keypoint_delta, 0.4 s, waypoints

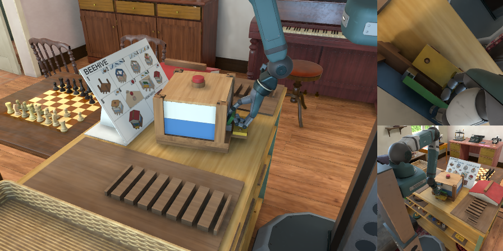R 148 507 913, -88 39 26, 35 92 -20, 7, tips 21 52 120, 23 71 100, 5 78 106. Base. Camera 611, 0 53 85, 100 0 0

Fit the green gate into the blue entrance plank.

R509475500510526500521531496t496497500i500500500m500500500 B500500500
